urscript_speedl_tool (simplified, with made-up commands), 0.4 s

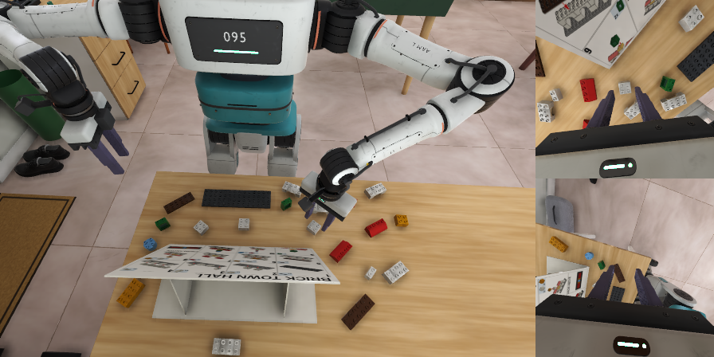R -379 524 408, 0 100 0, -10 0 100, 48. L 147 676 313, 0 100 0, -75 0 66, 48. Base. Camera 741, 1 83 56, 100 -1 0

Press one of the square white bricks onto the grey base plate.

right: speedl(in_tool([0.000, 0.000, 0.000, 0.00, 0.00, 0.00]), a=5)
right: rq_move(159)
left: speedl(in_tool([-0.001, 0.000, 0.030, 0.00, 0.00, 0.00]), a=5)
left: rq_move(160)
set_base([0.000, 0.000, 0.000])
